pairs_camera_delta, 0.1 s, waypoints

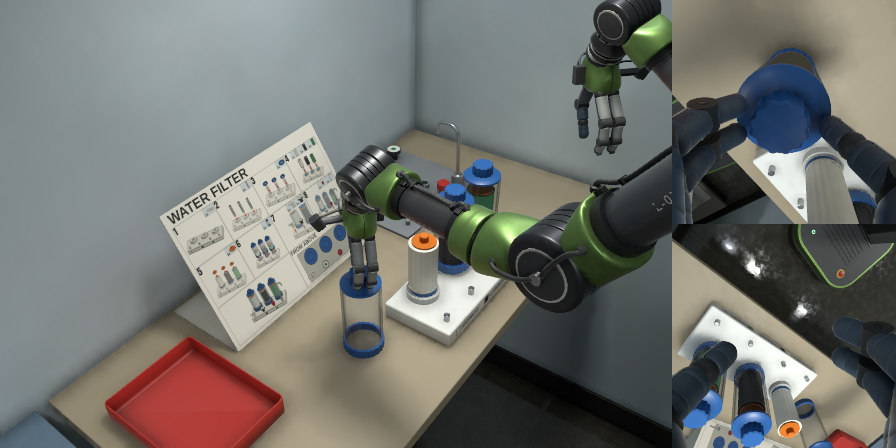R 461 -154 1211, 8 90 43, 12 42 -90, 66, tips 0 -42 145, 12 41 147, -12 41 147. L 42 82 1202, 3 85 53, -18 -52 84, 50, tips 0 34 146, 12 -33 147, -12 -34 147. Base. Camera 1774, -6 -80 -60

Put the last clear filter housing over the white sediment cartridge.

R: position x=+0 y=+0 z=+0 thumb thumb_x=+0 thumb_y=+0 thumb_z=+0 index index_x=+0 index_y=+0 index_z=+0 middle middle_x=+0 middle_y=+0 middle_z=+0 | L: position x=+1 y=+4 z=+3 rotation rx=-0.1 ry=+0.2 rz=+0.1 grip=-7 thumb thumb_x=+0 thumb_y=-5 thumb_z=+0 index index_x=+0 index_y=+4 index_z=+0 middle middle_x=+0 middle_y=+4 middle_z=+0 | base forward=-1 left=+0 turn_left=+0.0
